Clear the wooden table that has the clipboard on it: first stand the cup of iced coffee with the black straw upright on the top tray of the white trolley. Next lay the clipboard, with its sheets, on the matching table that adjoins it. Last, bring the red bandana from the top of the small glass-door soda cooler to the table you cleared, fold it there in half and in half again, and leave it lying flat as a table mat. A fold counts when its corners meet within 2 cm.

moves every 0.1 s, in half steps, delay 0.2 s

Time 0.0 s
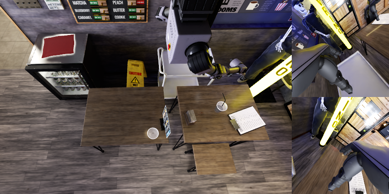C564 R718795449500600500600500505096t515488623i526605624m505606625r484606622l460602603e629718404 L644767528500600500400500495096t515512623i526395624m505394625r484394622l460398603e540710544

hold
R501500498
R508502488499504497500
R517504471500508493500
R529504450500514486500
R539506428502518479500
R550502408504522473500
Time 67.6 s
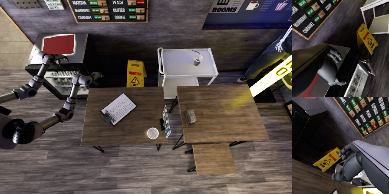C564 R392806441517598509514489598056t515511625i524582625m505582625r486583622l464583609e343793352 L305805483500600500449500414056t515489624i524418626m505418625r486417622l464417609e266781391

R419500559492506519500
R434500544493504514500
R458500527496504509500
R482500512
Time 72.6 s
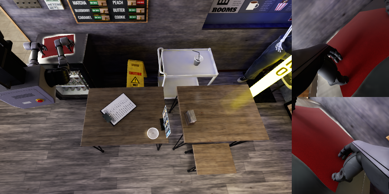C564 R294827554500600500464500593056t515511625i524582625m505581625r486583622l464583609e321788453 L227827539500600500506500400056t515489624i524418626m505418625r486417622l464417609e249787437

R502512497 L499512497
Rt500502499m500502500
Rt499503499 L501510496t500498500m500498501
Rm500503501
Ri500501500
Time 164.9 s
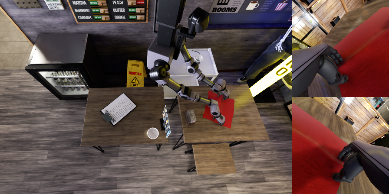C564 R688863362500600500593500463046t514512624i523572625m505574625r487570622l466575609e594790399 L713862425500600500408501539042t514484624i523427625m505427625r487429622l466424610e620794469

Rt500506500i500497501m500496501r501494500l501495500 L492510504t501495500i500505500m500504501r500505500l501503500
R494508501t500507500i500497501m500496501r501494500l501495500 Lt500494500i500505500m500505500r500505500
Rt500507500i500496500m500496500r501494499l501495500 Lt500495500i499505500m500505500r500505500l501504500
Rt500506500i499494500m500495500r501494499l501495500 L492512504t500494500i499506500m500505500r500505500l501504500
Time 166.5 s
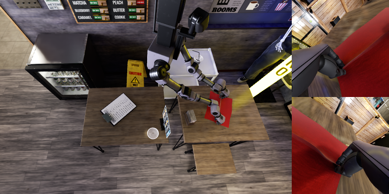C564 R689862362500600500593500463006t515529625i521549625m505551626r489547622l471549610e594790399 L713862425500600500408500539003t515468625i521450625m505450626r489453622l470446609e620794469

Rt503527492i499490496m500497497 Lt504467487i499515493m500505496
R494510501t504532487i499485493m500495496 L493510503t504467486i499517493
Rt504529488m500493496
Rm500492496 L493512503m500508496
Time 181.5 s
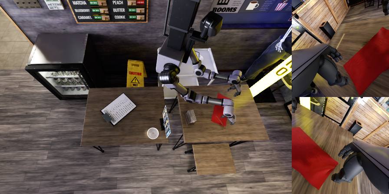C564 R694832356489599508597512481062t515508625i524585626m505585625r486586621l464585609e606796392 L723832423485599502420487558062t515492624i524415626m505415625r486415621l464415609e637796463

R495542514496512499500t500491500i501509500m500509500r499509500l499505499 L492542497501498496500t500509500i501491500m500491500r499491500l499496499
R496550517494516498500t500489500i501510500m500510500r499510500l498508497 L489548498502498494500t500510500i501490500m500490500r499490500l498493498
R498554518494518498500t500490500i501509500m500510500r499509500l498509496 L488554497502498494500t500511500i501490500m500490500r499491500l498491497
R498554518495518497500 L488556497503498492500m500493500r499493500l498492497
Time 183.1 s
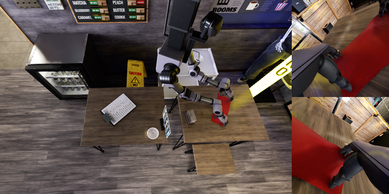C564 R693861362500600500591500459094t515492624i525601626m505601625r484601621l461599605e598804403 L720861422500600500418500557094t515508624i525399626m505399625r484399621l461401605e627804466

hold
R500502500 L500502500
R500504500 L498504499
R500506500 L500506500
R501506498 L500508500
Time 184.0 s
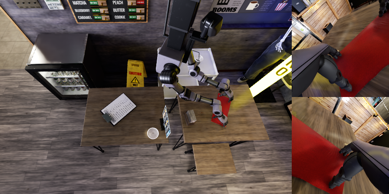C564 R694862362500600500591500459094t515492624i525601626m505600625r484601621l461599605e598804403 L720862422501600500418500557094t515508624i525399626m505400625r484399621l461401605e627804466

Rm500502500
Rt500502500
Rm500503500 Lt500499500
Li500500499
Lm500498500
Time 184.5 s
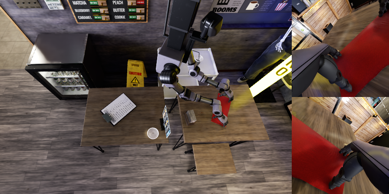C564 R694862362501600500591499459094t515491624i525601626m505600625r484601621l461599605e598804403 L720862422501600500418501557094t515508624i525399626m505399625r484399621l461401605e627804466

Rt500502501 L497508501500500500500
R496508502500500500500 Li500499500
Rt501503501i500500499m500503501 Lt500498501m500498501
hold
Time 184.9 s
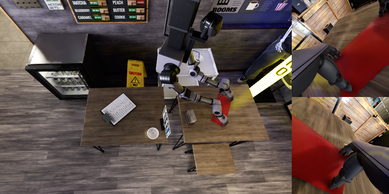C564 R694862362501600499591499459094t515492624i525601626m505601625r484601621l461599605e597804403 L720862422502600500418502557095t515509624i525399625m505399625r484399621l461401605e626804466

Ri500501500 Lt500497501m500498501
L496508502
Rm500501500
Ri500499500
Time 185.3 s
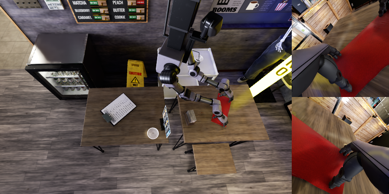C564 R694862362501600499591499459095t515492624i526602626m505603626r484601621l461599605e597804403 L720862422502600500418502557095t515508624i526399625m505399626r484399621l461401605e626804466

Lt500497500m500498500
Rm500500501 L496508502499500502500
Rm500500501
Rm500499500 L496506502500500500500t500497501m500498500
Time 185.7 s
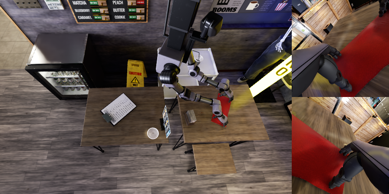C564 R694862362501600499591499459095t515492624i525601626m505602625r484601621l461599605e597804403 L720862422502600499418502557094t515508624i526399625m505398625r484399621l461401605e626804466

R496508502
Lm500499500
Rt500503501
hold
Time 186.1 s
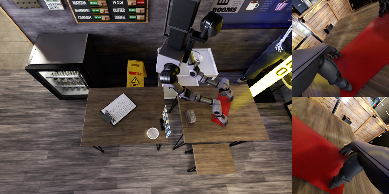C564 R694862362501600499591499459095t515492624i525601626m505602625r484601621l461599605e597804403 L720862422502600499417502556094t515507624i526399625m505397625r484399621l461401605e626805466

Lt500498501m500501500
Rt501503501 L497508501
hold
Rm500499500 Lt500499500
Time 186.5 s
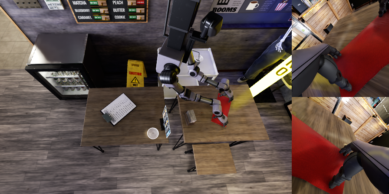C564 R694862362501600499591499459094t515492624i525601626m505602625r484601621l461599605e597804403 L720862422502600499417502556094t515507625i526399625m505398625r484399621l461401605e626804466

R496508502
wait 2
R496508502500498500500m500499500 L496506502500498500500t501499500
R496508502500494500500 L496508502500494500500
R496508502502492501500 L496508502500492500500m500501500
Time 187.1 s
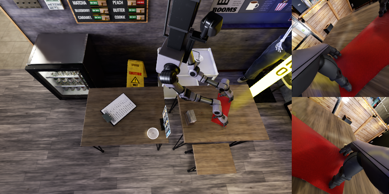C564 R694862362501600499591499459094t515492624i525601626m505602625r484601621l461599605e597804403 L721862422502600499417502556094t515507624i526399625m505398625r484399621l461401605e626804466

R496508502502490501500t500504501m500499501 L494508501499490502500t501500499
R494508501500488500500 L494508501499488502500t501502498
R494508501500488500500 L494508501500488500500t501505497
R494508501500488500500t498503500 L496508502502488501500t501504498
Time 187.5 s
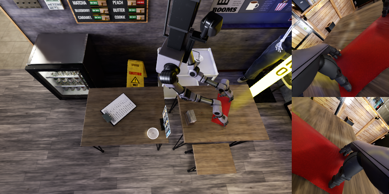C564 R694862362501600500594499465093t516493625i525601626m505601625r484601621l461599605e597804402 L721862422502600499414502551094t515508623i526399625m505399625r484399621l461401605e625804465

R496508502502490501500t498502500 L496508502502490501500
R496508502500492500500 L496508502501492503500
R495508504500494500500t498501500 Lt500498502m500500501
Rt498500500 Lt500497502
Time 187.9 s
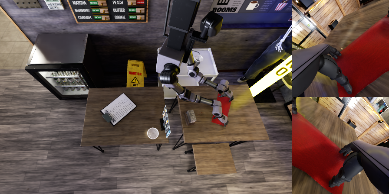C564 R694862361501600499596499471092t516494625i525601626m505601626r484601621l461599605e597804401 L720863422502600499411502545096t515511621i526399625m505399625r484399621l461401605e624804465

Rt497500500 L497508505502498501500
Lt500495501i500505500m500504500r500501500
Rt498499500 Lt500487504i499511501m500508500r500504500l500502501
Rm500500499 Lt500482504i499512501m500509500r501508500l501505502
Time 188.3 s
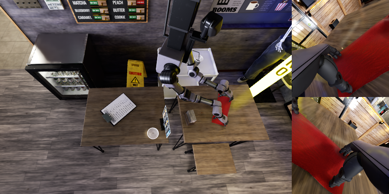C564 R694862362501600499596499472092t515494625i525601626m505601626r484601621l461599605e597804401 L720862422502600499410502544096t515511623i525400625m505398625r484399621l461401605e624804464

Rt498499500 Lt500484504i500507501r501510500l502507503
Rt498498499m500501500 Lt500490502i500501500l501507503
Lt500494501r500504500
R496502502502500501500t499498499 L496504502500500500500t500496500i500498499
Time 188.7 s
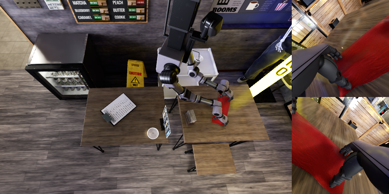C564 R694862362501600499596499472093t514494625i525601626m505601625r484601621l461599605e597804401 L721862422501600500410501543081t515504625i524410626m505406625r485409621l463408608e625804464

R497492501502500504500 L497494501501500503500t500497500m500500501
R500478500501500506500 L500480500502500504500t500499500r500501500l500501500
R504462498503500507500t501500500 L506462499503500507500m500501500r500502500l500502500
R506446492504498508500 L510446500502506508500t500504499i501493500m500495500r499491500l498492497
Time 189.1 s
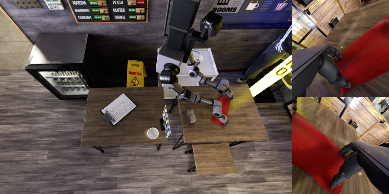C564 R693860362498600500596502472095t514492624i525601626m505602625r484601621l461599605e598804401 L720860422499600501410499543079t515502625i525408625m505406626r485411621l463411609e625804464

R504436483506494509500 L511436502500512510500t500505499i501491500m500492499r499490500
R503452485 L508454503500510507500t500505499m500493500r499491500
R502482494503498502500 L503482502r500495500l499496498
R496502502
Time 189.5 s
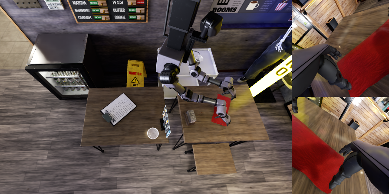C564 R694849359494600503596507475095t515492624i525601626m505602625r484601621l461599605e601801398 L722849422493600502413493549093t515507624i525399625m505399625r485401622l461403606e629801463

Ll500498499
hold
Ri500499500r500499500l500502499
R500486500t500504501i500496500m500496500r500495500l500499500 L508488510497500498500
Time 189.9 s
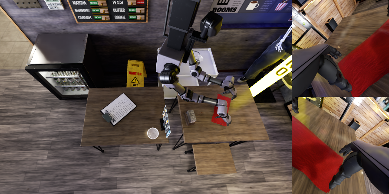C564 R694849360493600504596507475095t515492624i525601626m505602625r484601621l461599605e601801398 L722849423493600502413493548094t515508624i525399625m505398626r484399622l461402605e629801463

R498468499t500507501i499493500m500493500r501492500l501496502 L519470525492500494500
R498454496500492500500t500510501i499491500m500490500r501490500l501494503 L534446542486500488500
R494452491500480500500t500508500i499490500m500489500r501490500 L545428555481500485500
R488458485500470500500i500496500m500495500r501495500l501495502 L548418561480502484500
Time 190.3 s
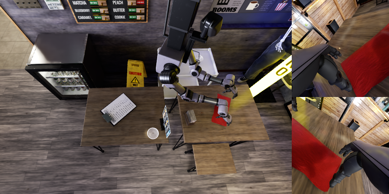C564 R693844360493600504597507477080t515499626i525593626m505595625r485593621l462596606e602801398 L725844427497600497413499549094t515508624i525399625m505398626r484399622l461402605e630803467

R485468483500466500500t500503499i500496500m500495500r500496500l501493502 L546414565481506485500
R486476485500464500500t500501499i500497500l501497501 L540412563484510484500
R486480485500462500500t500503500m500497500l501498501 L534408564484514484500
R486484488501462498500t500503500l501497500 L525408563484518484500
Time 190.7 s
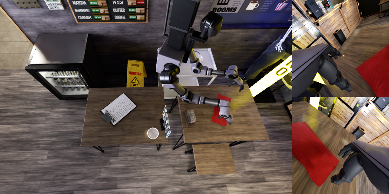C564 R691837356493600502600507499067t515505625i524587626m505587625r486586621l463589609e602801392 L735826439508598483415516551094t515508624i525399625m505398626r484399622l461402605e636804480

R485486490501462498500t500504500i500498500m500498500 L520404564487522484500
R484486492501464498500t500499500i500501500m500499500l500499500 L508404559488526485500
R484486492498464499500t500501500i500500499l500501500 L500402558490532486500
R486488493499464497500 L484408552495536487500
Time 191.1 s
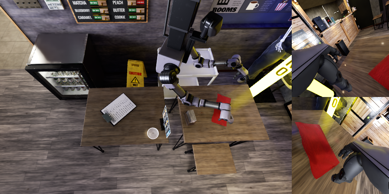C564 R688834354494600500596506526062t515508625i524585626m505585625r486586621l464586609e601800386 L739806451516595472427530561094t515508624i525399625m505398626r484399622l461402605e644802498

R485490494501464498500l500499500 L469412549497536486500
R483492493502464497500i500500501 L453424541501538488500
R481494492502462497500i500500501 L443436534501538491500
R480494494502464497500 L446450526502534494500
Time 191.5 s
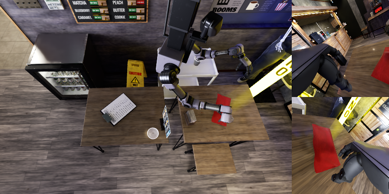C564 R685831353496600499586504550062t515508625i524585625m505585625r486586621l464586609e601799380 L734788461517593466448538577094t515508624i525399625m505398626r484399622l461402605e650796518

R480494494502464497500 L453464519503528495500
R483496496502468497500 L471480511503518499500
R487498494502476497500 L488494504
R492500497503484499500
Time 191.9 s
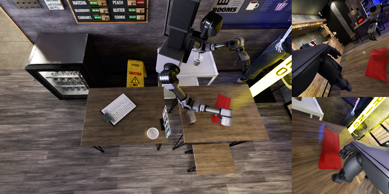C564 R681830352499600499571501570062t515508625i524585626m505585625r486586621l464586609e600798374 L724780465514593465466537586094t515508624i525399625m505398626r484399622l461402605e650790531

hold
R500500500
hold
L500500500
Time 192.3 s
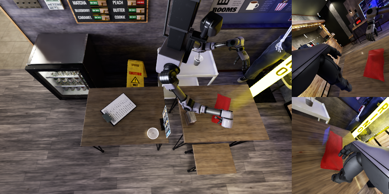C564 R680830352500600500566500575062t515508625i524585626m505585625r486586621l464586609e600797373 L724780466513593465466537586094t515508624i525399625m505398626r484399622l461402605e650790531

hold
B500500501
B499499508
B499498518
B498497531
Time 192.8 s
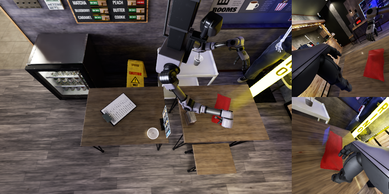C564 R680830352500600500565500576062t515508625i524585626m505585625r486586621l464586609e601797373 L724780466513593465465537586094t515508624i525399625m505398626r484399622l461402605e650790532

B497496542
B496495553
B496494562
B495493570
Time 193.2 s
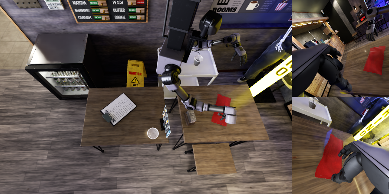C564 R690830365499600500557500583062t515508625i524585626m505585625r486586621l464586609e608797377 L720780484517593467456537582094t515508624i525399625m505398626r484399622l461402605e639790540

B495492575
B495492579
R498500499501500498500 B495492582
B495492583
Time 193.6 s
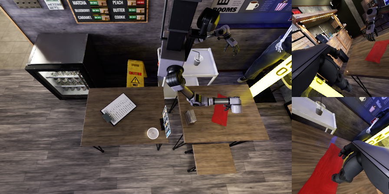C564 R702830392499600500538500593062t515508625i524585626m505585625r486586621l464586609e620797386 L707780514524593471440537570094t515508624i525399625m505398626r484399622l461402605e616790553

B495492582
B495492577
B495492573
B495493565
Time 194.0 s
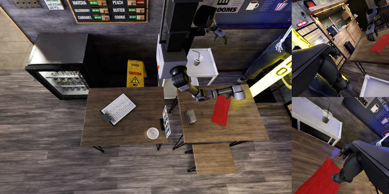C564 R710830425500600500515500599062t515508625i524585626m505585625r486586621l464586609e631797399 L686780544530593478425537554094t515508624i525399625m505398626r484399622l461402605e588790561

B496494559
B497496548
B498497538
B498498526
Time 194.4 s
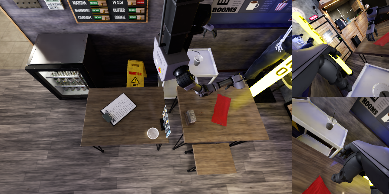C564 R710830448500600500498500600062t515508625i524585626m505585625r486586621l464586609e637797410 L666780562533593483417537541094t515508624i525399625m505398626r484399622l461402605e567790562

B499498514
hold
hold
hold
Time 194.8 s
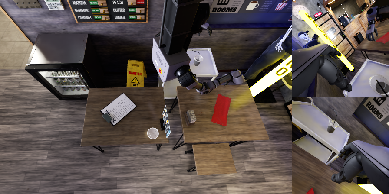C564 R709830455500600500493500600062t515508625i524585626m505585625r486586621l464586609e638797414 L660780567534593485415537537094t515508624i525399625m505398626r484399622l461402605e561790561

hold
hold
R500500500
hold
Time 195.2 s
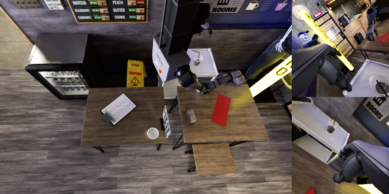C564 R710830455500600501493499600062t515508625i524585626m505585625r486586621l464586609e638797413 L660780567534593485415537537094t515508624i525399625m505398626r484399622l461402605e562790561

hold
R498506482500504500500
R496510459500508500500
R494518431500514500500
R491522417500516500500
R490526411500518500500
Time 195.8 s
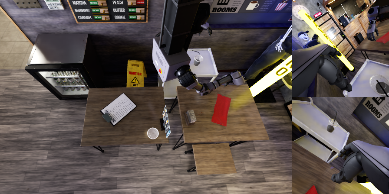C564 R709831450500600501497499600062t515508625i524585626m505585625r486586621l464586609e636800407 L660780567534593485415537537094t515508624i525399625m505398626r484399622l461402605e562790561

R492524412500518500500
R493524411500518500500
R494524409499518502500
R491524410499520502500
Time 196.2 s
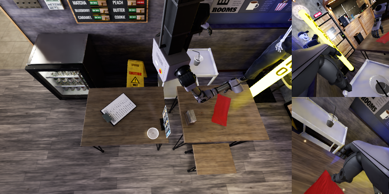C564 R707836432500600501510499599062t515508625i524585626m505585625r486586621l464586609e630805389 L660780567534593485415537537094t515508624i525399625m505398626r484399622l461402605e562790561

R491524410500520500500
R492524412500518500500
R493524411500518500500
R493524411500518500500
